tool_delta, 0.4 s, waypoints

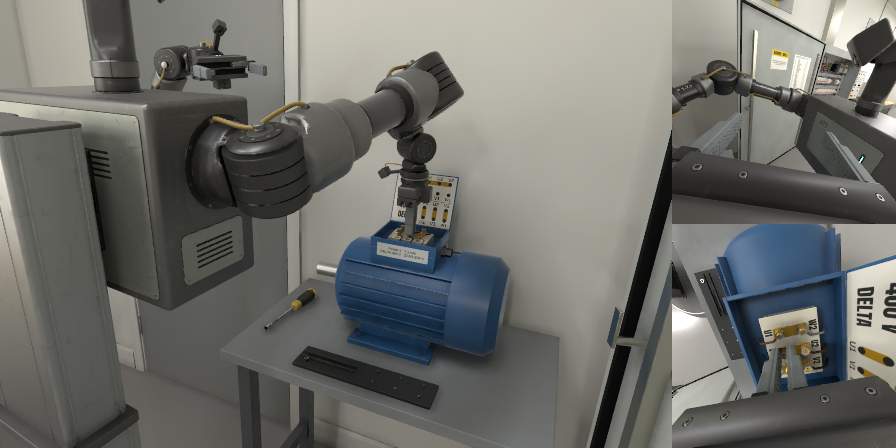R 195 399 1098, 0 100 0, 41 0 91, 9. L -207 28 1011, 53 7 -85, -85 6 -52, 110. Base. Camera 701, 1 33 94, 100 -2 0

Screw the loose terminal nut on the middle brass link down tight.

R500499498500500512491 L500501501 B500500500
